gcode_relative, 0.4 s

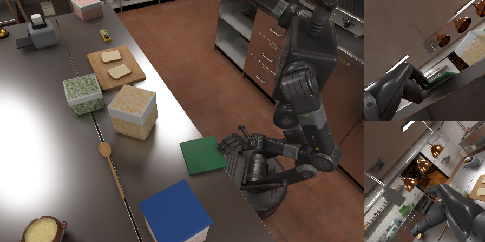R 374 105 620, 17 99 0, 99 -17 3, 96, tips 15 -12 123, 21 106 124, 4 106 125, -13 107 122, -28 104 102. L 224 324 13, 69 69 -23, -16 -16 -97, 8, tips 15 -30 125, 21 -53 126, 4 -53 125, -13 -53 121, -27 -50 110. Camera 191 996 956, 20 -62 -76, -95 -31 1

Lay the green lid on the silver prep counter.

T2 G91 G1 X0.0 Y0.0 Z0.0 A0.0 B0.0 C0.0 S14.4
T2 M100 (thumb) 0.0 8.8 1.7
T2 M100 (index) 0.5 -6.5 1.5
T2 M100 (middle) -0.2 -5.3 0.7
T2 M100 (ring) 0.2 -3.2 0.2
T2 M100 (little) 0.7 -1.8 0.1
